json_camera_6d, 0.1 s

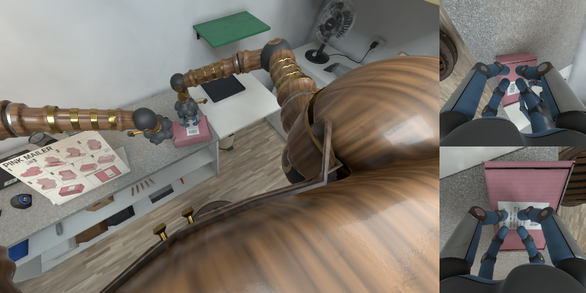R -184 -157 922, 1 48 88, -51 76 -41, 34, tips 0 -27 179, 27 0 179, 0 27 179, -27 0 179. L -293 -68 783, -12 8 99, -86 -51 -7, 24, tips 0 22 179, 22 0 179, 0 -22 178, -22 0 179. Base. Camera 846, 0 -47 -88
{"right": {"position": [-0.184, -0.157, 0.922], "rotation": [0.861, 0.444, -0.247, -0.508, 0.759, -0.408], "gripper": 0.034, "thumb": [0.000, -0.027, 0.179], "index": [0.027, 0.000, 0.179], "middle": [0.000, 0.027, 0.179], "ring": [-0.027, 0.000, 0.179]}, "left": {"position": [-0.293, -0.068, 0.783], "rotation": [-0.495, 0.859, -0.133, -0.860, -0.506, -0.066], "gripper": 0.024, "thumb": [0.000, 0.022, 0.179], "index": [0.022, 0.000, 0.179], "middle": [0.000, -0.022, 0.178], "ring": [-0.022, 0.000, 0.179]}, "base": [0.000, 0.000, 0.000]}

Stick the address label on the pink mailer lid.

{"right": {"position": [-0.183, -0.151, 0.933], "rotation": [0.861, 0.448, -0.241, -0.509, 0.761, -0.404], "gripper": 0.034, "thumb": [0.000, -0.027, 0.179], "index": [0.027, 0.000, 0.179], "middle": [0.000, 0.027, 0.179], "ring": [-0.027, 0.000, 0.179]}, "left": {"position": [-0.292, -0.068, 0.781], "rotation": [-0.495, 0.859, -0.132, -0.860, -0.507, -0.068], "gripper": 0.024, "thumb": [0.000, 0.021, 0.178], "index": [0.022, 0.000, 0.179], "middle": [0.000, -0.022, 0.178], "ring": [-0.022, 0.000, 0.179]}, "base": [0.000, 0.000, 0.000]}
